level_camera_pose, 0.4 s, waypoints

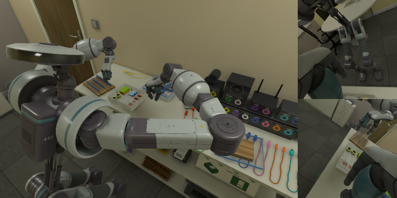R -2 738 875, 1 100 0, -82 0 57, 2, tips 21 42 153, 24 74 155, 9 54 93. L -330 739 1105, 0 100 0, 8 0 100, 45, tips 21 -13 153, 21 -102 155, 9 -55 93. Base. Camera 943, -3 65 76, 100 5 0
R499684469501600500418500557002t500500500i500500500m500500500 L418685526500600500508500600045t500500500i500500500m500500500 B500500500

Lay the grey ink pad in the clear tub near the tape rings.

R500685469501600501418500558002 L418685526500600500508500600044i500501500 B526456502
